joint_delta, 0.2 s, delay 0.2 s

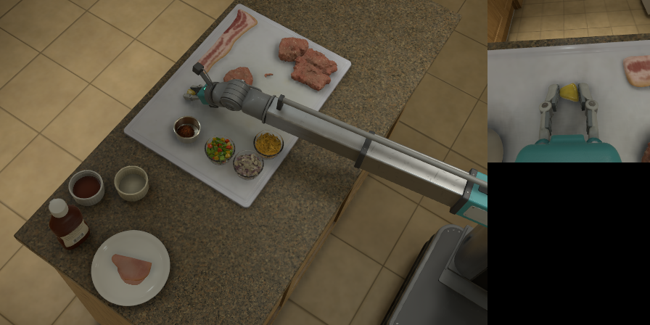R joints 82 251 251 -10 -37 -167, 193 -1130 25, 1 -81 -59, -100 0 -1, 25. Torso joints 556. Camera 971 -494 1443, -42 -23 -88, -56 83 5

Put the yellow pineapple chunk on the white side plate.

R500500500499501500498 T507
